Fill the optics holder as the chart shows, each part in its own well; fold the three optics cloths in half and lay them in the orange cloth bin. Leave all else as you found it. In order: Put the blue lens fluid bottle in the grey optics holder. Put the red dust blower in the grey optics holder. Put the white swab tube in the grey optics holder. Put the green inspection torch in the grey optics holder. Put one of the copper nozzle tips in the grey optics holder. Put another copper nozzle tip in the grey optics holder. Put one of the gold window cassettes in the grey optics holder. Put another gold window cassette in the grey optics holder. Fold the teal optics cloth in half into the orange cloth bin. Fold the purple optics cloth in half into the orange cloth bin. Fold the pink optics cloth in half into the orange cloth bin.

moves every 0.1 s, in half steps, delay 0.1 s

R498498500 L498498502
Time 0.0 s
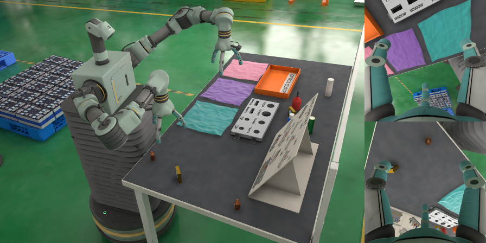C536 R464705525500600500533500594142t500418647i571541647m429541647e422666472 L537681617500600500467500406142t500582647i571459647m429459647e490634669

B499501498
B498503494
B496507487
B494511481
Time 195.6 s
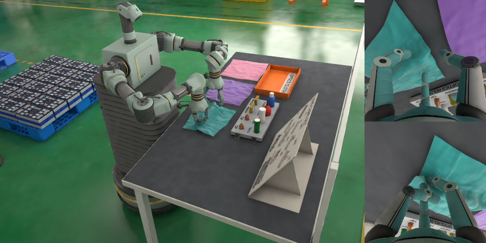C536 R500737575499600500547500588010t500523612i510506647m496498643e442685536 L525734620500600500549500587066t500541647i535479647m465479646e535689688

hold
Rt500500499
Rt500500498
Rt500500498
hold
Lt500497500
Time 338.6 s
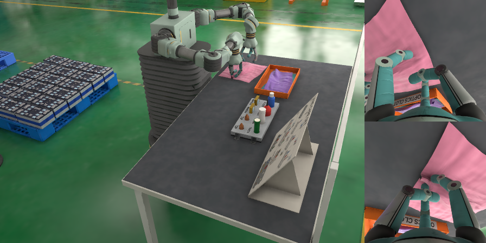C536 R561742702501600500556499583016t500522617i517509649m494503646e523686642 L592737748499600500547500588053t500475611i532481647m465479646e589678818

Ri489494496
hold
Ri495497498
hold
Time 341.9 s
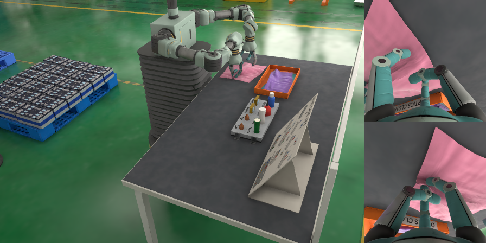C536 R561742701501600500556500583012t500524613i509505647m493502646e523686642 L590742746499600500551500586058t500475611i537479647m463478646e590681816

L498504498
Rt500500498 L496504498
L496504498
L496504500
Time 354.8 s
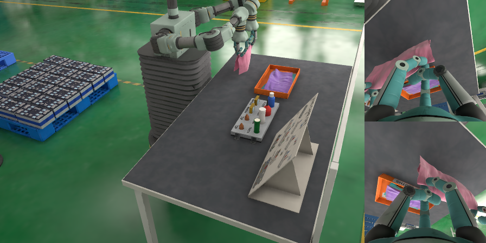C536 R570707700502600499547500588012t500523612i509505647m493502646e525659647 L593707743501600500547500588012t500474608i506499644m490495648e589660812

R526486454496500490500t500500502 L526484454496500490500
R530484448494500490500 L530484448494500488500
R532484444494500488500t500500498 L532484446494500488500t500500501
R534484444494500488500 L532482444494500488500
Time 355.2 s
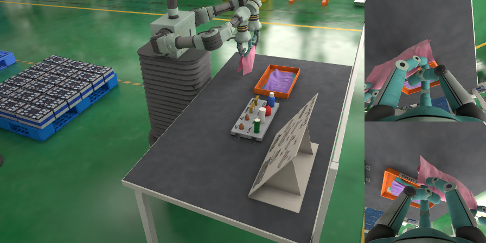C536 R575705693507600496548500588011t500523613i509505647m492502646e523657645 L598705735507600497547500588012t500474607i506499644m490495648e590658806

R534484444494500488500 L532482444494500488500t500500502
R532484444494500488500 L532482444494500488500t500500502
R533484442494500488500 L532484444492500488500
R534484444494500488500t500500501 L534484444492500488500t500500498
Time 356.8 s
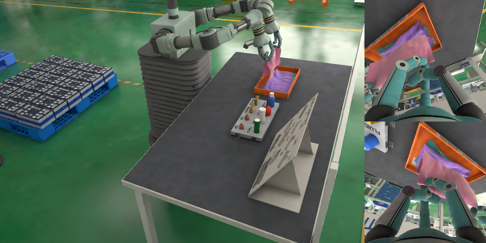C536 R603700661533593482547500588012t500524612i509505647m492502646e520656642 L626700703533593483547500588012t500474608i506499644m490495648e590658781

R552498462492500486500t500500502 L552498462492500486500
R552498462492500486500 L552498462492500486500
R552498462492500486500t500500498 L552498462492500484500t500500501
R552498462492500484500 L552498464492500484500
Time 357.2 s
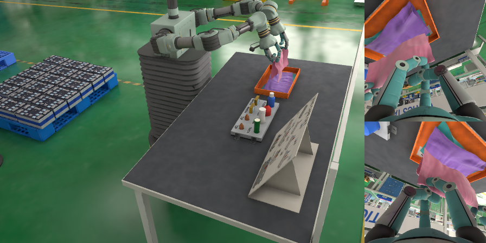C536 R612700655539589479547500588012t500524614i509505647m492502646e523658645 L635700697539589479547500588012t500474607i506499644m490495648e589660776

R552498462492500484500 L552500462492500484500t500500502
R552500462492500484500 L552500464492500486500t500500502
R552502464492500484500 L552502464492500484500
R552506466490500484500t500500501 L552506466490500484500t500500498
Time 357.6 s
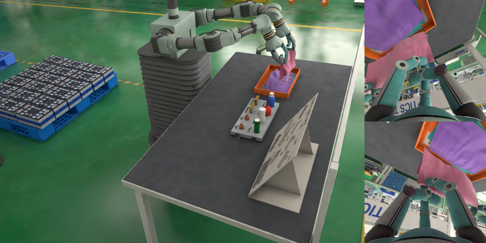C536 R621700649547585475547500588012t500524611i509505647m492502646e525661647 L644700691546585475547500588012t500474610i506499644m490495648e588662770

R552508468490500482500 L552510466490500482500
R552514468490500482500t500500502 L552514470490500480500t500501498
R552518470490500480500t500500502 L552518470490500480500
R544528474490500482500 L544528476490500482500
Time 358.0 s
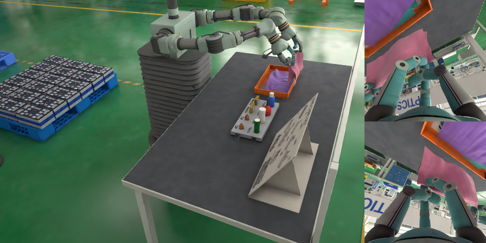C536 R630702643554579471547500588012t500523614i509505647m492502646e528665651 L653702686554579471547500588012t500475607i506499644m490495648e588667765

R532540482492500486500t500500498 L532540482
R518546488 L518546490496500492500t500500501
R506548496 L508546496t500499502
R500542500 L500540500
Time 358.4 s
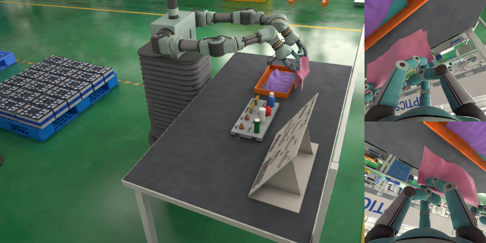C536 R635709641559575468547500588012t500524612i509505647m492502646e530671653 L658709683558575469547500588012t500475608i506499644m490495648e587673762

R496536502 L496536502
R494524502t500500501 L496526502t500500498
R494518502 L496518502
Rt500500502
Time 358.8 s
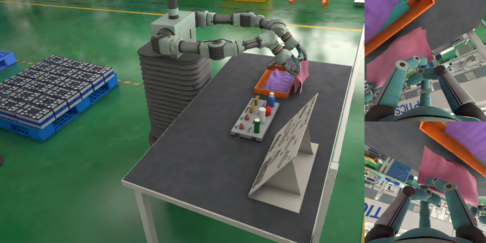C536 R635714641559574468547500588012t500524612i509505647m492502646e530674652 L658714683559575469547500588012t500474608i506499644m490495648e588676763

Rt500500502
hold
R496498500t500500498 Lt500500501
hold
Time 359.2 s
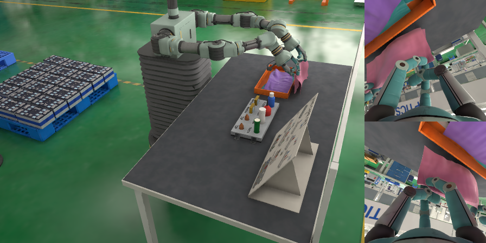C536 R635715641559574468547500588012t500524614i509505647m492502646e530675652 L658715683559575469547500588012t500474607i506499644m490495648e588676763

Lt500500502
Lt500500502
hold
Rt500500501 Lt500500498
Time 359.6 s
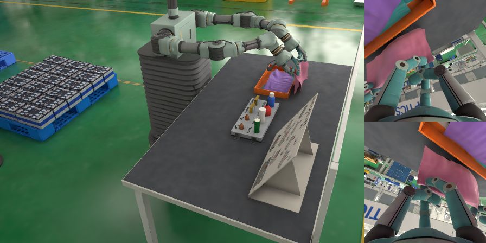C536 R635715641559574468547500588012t500524612i509505647m492502646e530675652 L658715683559575469547500588012t500475610i506499644m490495648e588676763

R494496504 L494496502
Rt500500502
Rt500500502
hold
Rt500500498 Lt500500501
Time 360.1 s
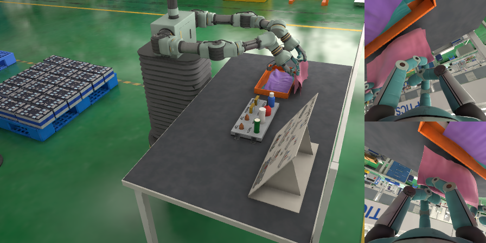C536 R635715641559574468547500588012t500524613i509505647m492502646e530675652 L657715683559575469547500588012t500474608i506499644m490495648e588676763

hold
Lt500500502
Lt500500502
R494500502 L494500504
R492504504t500500501 L492504506t500500498
R488512506502500502500 L488512508500500502500
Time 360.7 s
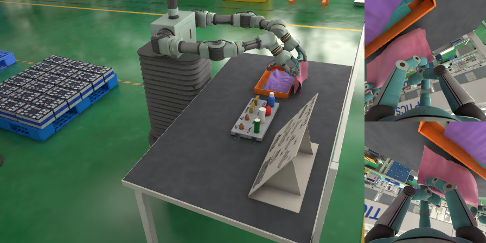C536 R635715641559574468547500588012t500524612i509505647m492502646e529675651 L657715683559575469547500588012t500474610i506499644m490495648e588676764

R484518508t500500502 L486516508
R482522510502500504500 L482522510502500504500
R478526512502500504500 L480526512
R476526514502500504500t500500498 L476526512502500504500t500500501
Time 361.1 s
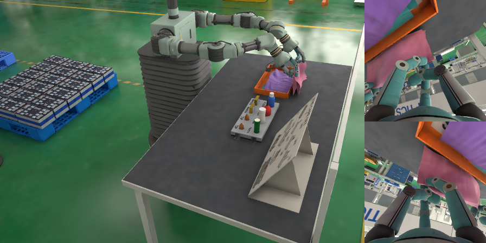C536 R633718642558575469547500588012t500523614i509505647m492502646e529676650 L656718684558575469547500588012t500474607i506499644m490495648e588678765

R474524514502500504500 L474526514504500504500
R472520516502500506500 L470522516504500506500t500500502
R468518516504500506500 L468518516504500506500t500500502
R466516516504500506500 L468516518502500506500
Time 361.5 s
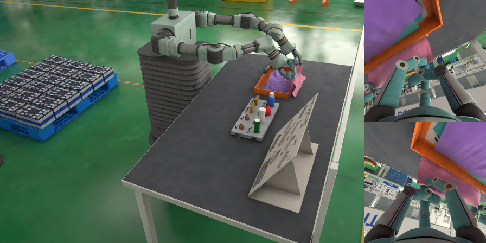C536 R629722644556577470547500588012t500524612i509505647m492502646e527678647 L652723687556578470547500588012t500474609i506499644m490495648e589680769

R466516516504500506500t500500501 L468514518502500506500t500500498
R466514518504500506500 L468514518504500506500
R466514518504500506500t500500502 L466514518504500506500
R466512518504500506500 L466512518504500506500
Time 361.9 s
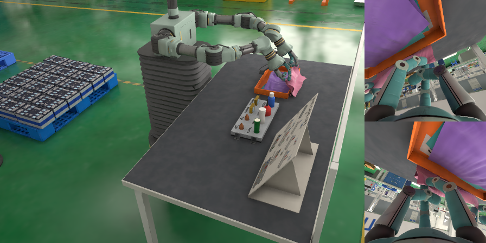C536 R624725647553580471547500588012t500524612i509505647m492502646e524679644 L647725689553580471547500588012t500474607i506499644m490495648e590680773

R466512518504500506500 L466512518504500506500
R464510518504500506500t500500498 L466510518504500508500t500500501
R464510518504500508500 L466508520
R464508518 L464506518504500508500t500500502
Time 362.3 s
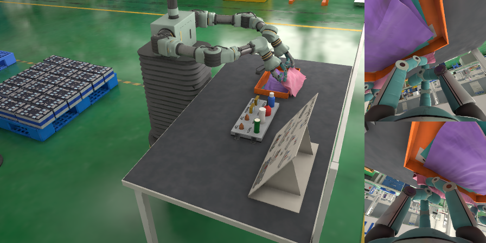C536 R619728649551582473547500588012t500524613i509505647m492502646e522679641 L642728692550582473547500588012t500474608i506499644m490495648e591681776

R464506520502500508500 L464506518t500500502
R464506518504500506500 L464506518504500508500
R464504518504500508500t500500501 L464506520t500500498
R464504518504500506500 L464504520504500506500
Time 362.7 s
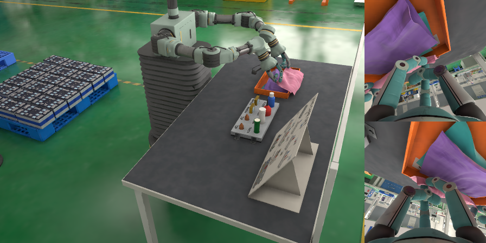C536 R614729652548584474547500588012t500524611i509505647m492502646e521679639 L636729695547584475547500588012t500474610i506499644m490495648e592681779

R464502520504500506500t500500502 L464502520504500506500
R464502520504500506500t500499502 L464500520504500506500
R464502518504500506500 L464500520504500506500
R464502518502500506500t500500498 L464500518504500506500t500500501
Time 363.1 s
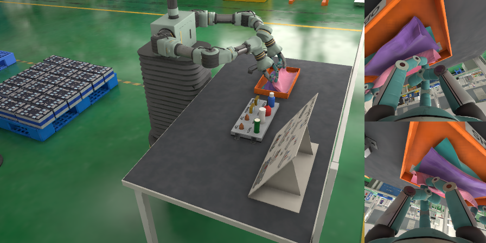C536 R609730655545586476547500588011t500523614i509505647m492502646e519678637 L631730698545586476547500588012t500474607i506499644m490495648e592680782

R464500518502500506500 L464500518502500506500
R466500518502500506500 L468500516502500506500t500500502
R470500514502500506500 L472500516502500506500t500500502
R476500512502500504500 L476500512
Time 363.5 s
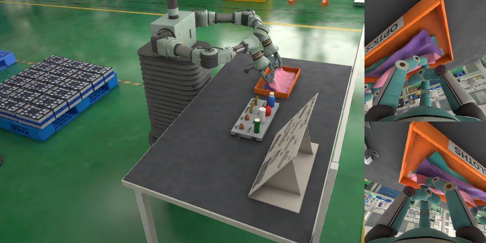C536 R603731658542588477547500588012t500523612i509505647m492502646e518678635 L626731701542588478547500588012t500474609i506499644m490495648e592680784

R482498510502500504500t500500501 L480500510502500504500t500500498
R486498508 L486498506
Rt500500502 L490498504t500501498
Rt500500502
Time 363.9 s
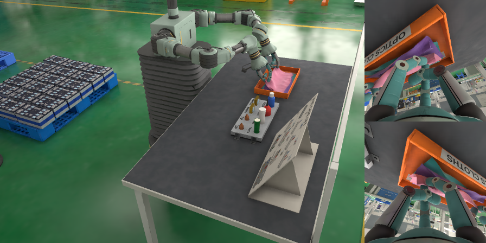C536 R601731660540589478547500588012t500524612i509505647m492502646e517677635 L623731702540589478547500588012t500474608i506499644m490495648e592679785

hold
Rt500500498
Lt500500501
hold
Lt500499502
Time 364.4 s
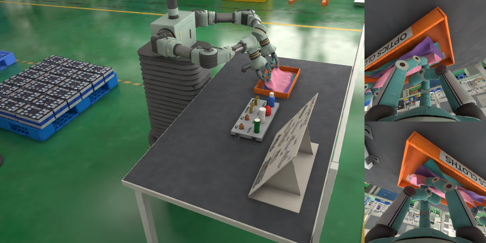C536 R600731660540589478547500588012t500523612i509505647m492502646e517677635 L623731702540589479547500588012t500475608i506499644m490495648e592679785

hold
Rt500500501 Lt500500499
Lt500500498
Rt500500502
R498498500t500500502
hold
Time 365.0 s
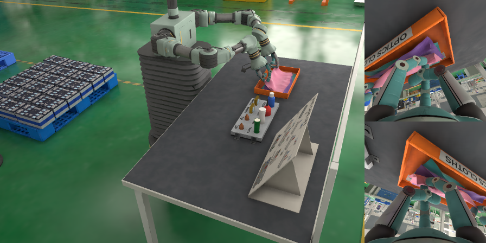C536 R600731660540589478547500588012t500523613i509505647m492502646e517677635 L623731702540589479547500588012t500475607i506499644m490495648e592679785

Rt500500498 Lt500500501
hold
Lt500500502
Lt500500502
Lt500500501
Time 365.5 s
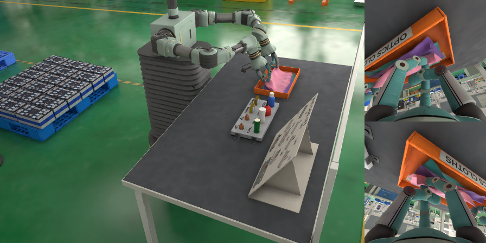C536 R600731660540589478547500588012t500524612i509505647m492502646e517677635 L623731702540589479547500588012t500475609i506499644m490495648e592679785

Lt500500498i503496502m499499499
Rt500500501 Li505494500m494496500
Rt500500502 Li505494500
Rt500500502 Li506495499m494496499
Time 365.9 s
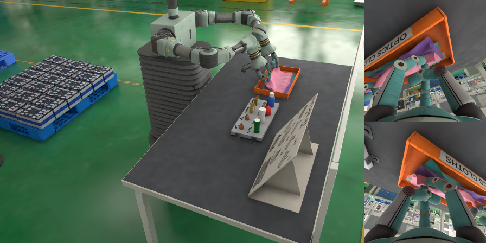C536 R600731660540589478547500588012t500523613i509505647m492502646e517677635 L623731702540589479547500588018t500474607i509495644m487492647e592679785

Li508496500m493496499
Rt500500498 Li509495501m493496499
Lt500500501i510494502m492496500
Lt500500502i511494502m491495500
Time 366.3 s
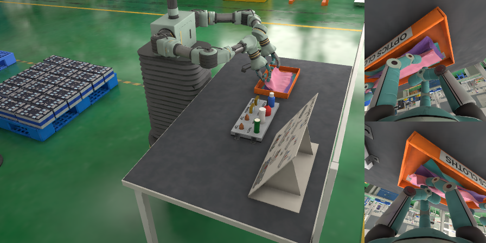C536 R600731660540589478547500588012t500524612i509505647m492502646e517677635 L623731702540589479547500588031t500474607i518490645m479488646e592679785

Lt500500502i511494501m491495500
Lt500500502i508495501
Rt500500501 Lt500500502
hold
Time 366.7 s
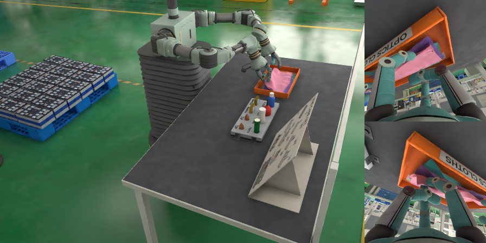C536 R600731660540589478547500588012t500524612i509505647m492502646e517677635 L623731702540589479547500588046t500474611i529483647m471483646e592679785

Rt500500502
Rt500500502
hold
Rt500500498i502501499m497504500
Ri506504500m495506500
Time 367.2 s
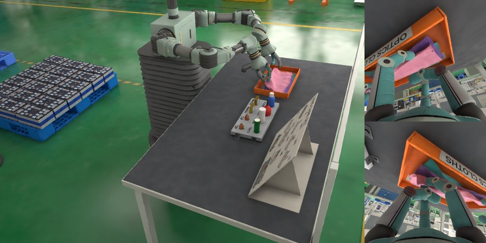C536 R600731660540589478547500588012t500524614i509505647m492502646e517677635 L623731702540589479547500588046t500474611i529483647m471483646e592679785

Ri506504500m495506500
Ri506504499m494504499
Ri506504499m494504499
Rt500500501i507504499m493504500
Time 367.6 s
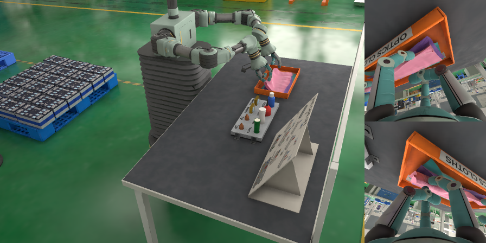C536 R600731660540589478547500588022t500524611i515509646m486508645e517677635 L623731702540589479547500588046t500474611i529483647m471483646e592679785

Ri509505501m491505501
Rt500500502i510505501m490505501
Rt500500502i510505501m490506501
Rt500499503m492505501
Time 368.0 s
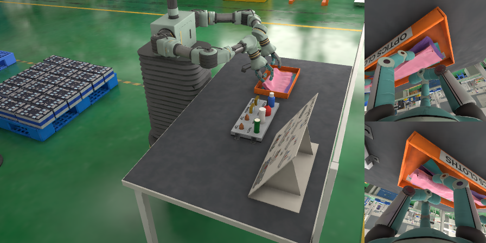C536 R600731660540589478547500588036t500524613i524514646m477513646e517677635 L623731702540589479547500588046t500474611i529483647m471483646e592679785

Rt500499503
Ri501501500
Rt500500501
hold
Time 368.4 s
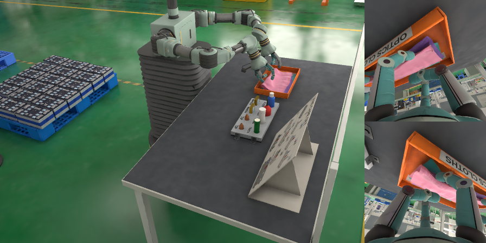C536 R600731660540589478547500588044t500523616i529517647m471517647e517677635 L623731702540589479547500588046t500474611i529483647m471483646e592679785

hold
R498488500 L498488502
R496476502502500502500 L496476502502500502500
R494458502 L496458504502500504500
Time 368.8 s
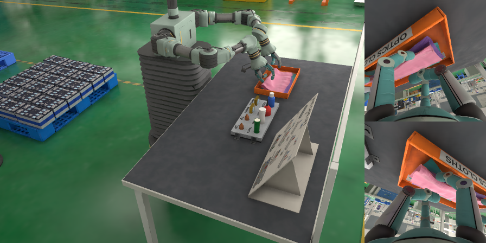C536 R600730660540589478547500588045t500523616i529517647m471517647e517677635 L623730702540589479547500588046t500474611i529483647m471483646e592679785

R492444502504500504500 L494444504502500504500
R490428502504500506500 L492428504502500506500
R488420500504500506500 L490420506504500506500
R490436502502500506500 L492436504
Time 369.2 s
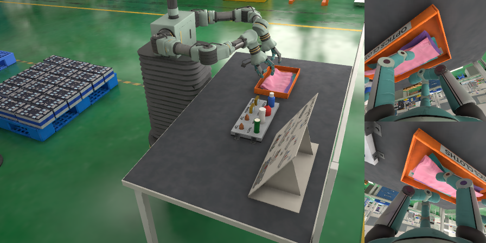C536 R599721660537591480547500588044t500523616i529517647m471517647e517670635 L622721703537591480547500588046t500474611i529483647m471483646e592672785

hold
hold
L498494500
R498496500
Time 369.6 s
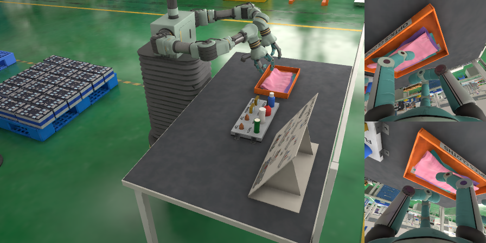C536 R599716660536591480547500588045t500523616i529517647m471517647e517667635 L622716703536591481547500588046t500474611i529483647m471483646e592669784

hold
R492494500t500485515i492496500m508495500 L494496504500500502500t500514516i493504500m507504500
R474490502502500504500t500450530i499500500m500499500 L484490520502500504500t500548534i501500500m500500501
R452484502506500508500t500442527i508505500m492504500 L470482538504500508500t500560532i509495500m492495500
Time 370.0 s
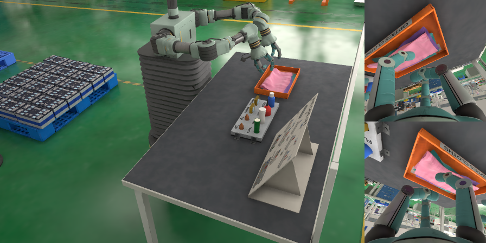C536 R598716660535592481547500588028t500507632i525515647m474515647e517667635 L621716704535592481547500588032t500489627i526485647m474485646e592669785

R434478503508500512500t500449515i518510500m482510500 L460476554506500512500t500558519i518490500m482490500
R424474503508500514500t500464504i523513500m478513500 L453474562508500514500t500545505i523487500m477487500
R420474503508500514500t500466500i524514499m476514499 L451474564508500514500t500537501i524486500m476486500
R420474503508500514500t500467499i525514499m475515499 L451474564508500514500t500531500i525486500m475486500
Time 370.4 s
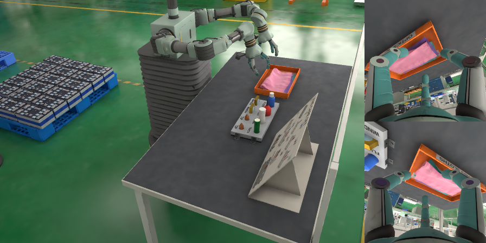C536 R587713660529594484547500588092t500448648i548528647m452527648e511664631 L615713713529594484547500588096t500555647i549472647m451472647e592666792

R420474503508500514500t500471499i523513499m477514499 L451474562508500516500t500525500i519489500m481489500
R420474503508500516500t500482500 L453474562508500516500t500516499i515492499m485491499
R420474503508500516500 L453474562508500516500t500508500
R420474505508500516500t500497500m498501500 L451474564508500514500t500504499
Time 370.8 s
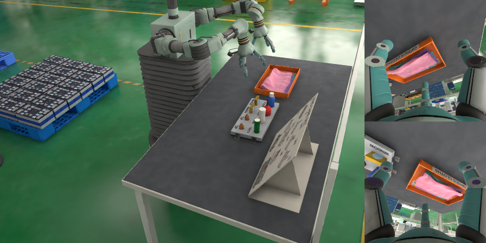C536 R575709661522597488547500588142t500419647i571541646m429541646e506660626 L607709722522597488547500588142t500581647i570460647m429459647e591663799

R420476503508500514500 L451474564508500514500t500501500
R422474503508500514500 L451474564508500514500
R422474503506500514500 L451474562510500516500
R422474503508500516500 L453474562510500514500
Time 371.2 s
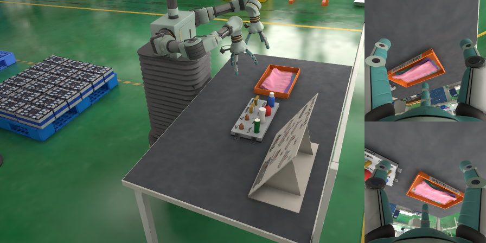C536 R562706662515599492548500588142t500418647i571541646m429541647e500658623 L600706732514599492547500588142t500582647i571459647m428459646e590660806

R428476503506500514500 L456476556508500514500
R436478503506500512500 L462480552506500512500e490484534
R446484504506500510500 L468482542506500510500
R458488502504500508500 L474486534504500508500
